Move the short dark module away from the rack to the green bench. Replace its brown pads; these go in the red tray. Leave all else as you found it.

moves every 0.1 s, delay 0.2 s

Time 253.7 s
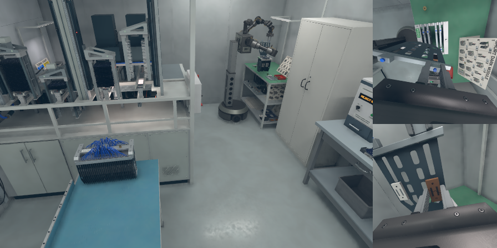C531 R847717999511503599599501489028e824701999 L849687999500600500598500479023e805610999

R498515443488511506500
R506525440485514510500
R515534440482516515500
R525545442480518519500
R530550447479519521500e495480492
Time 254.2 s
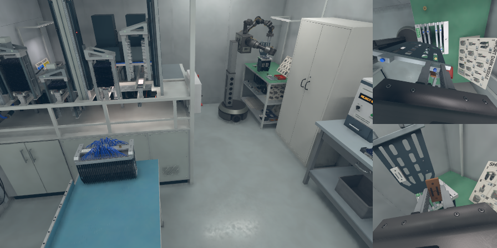C531 R849727999530528591594510466028e809691999 L849687999500600500598500479023e805609999

R534554447478521523500e505481501
R534554448478521523500e511485506
R533554447478521523500e518489514
R532554447478521523500e524490520
R531553447478521523500e531493530
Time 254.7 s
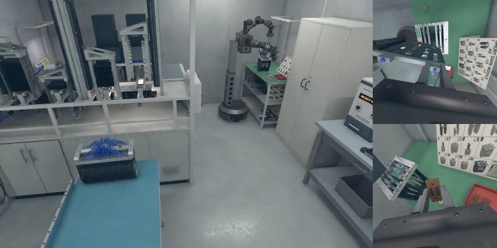C531 R865754999537571561568524431028e810683999 L849687999500600500598500479023e805609999

R530552447478521523500
R528549450479520522500
R526546452480519521500
R522539460483516517500
R517530468486513514500
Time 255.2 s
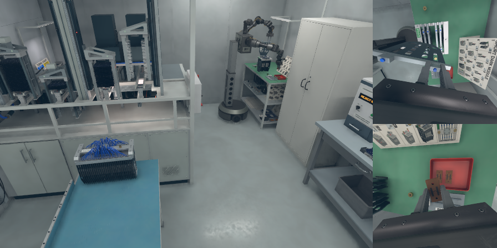C531 R879780999517597520530514406028e826684999 L849687999500600500598500479023e805609999

R512522477489509510500
R508515484492507507500
R506509492495504504500
R503505496497502503500
R501503498
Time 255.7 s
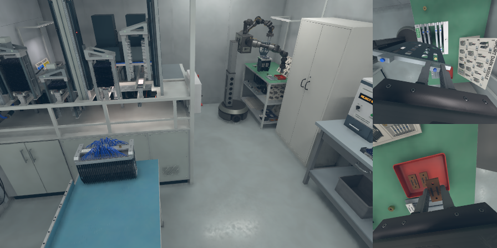C531 R885791999501600501512501401028e835690999 L849687999500600500598500479023e805609999

hold
R500500500
hold
hold
R500504500
R500510500
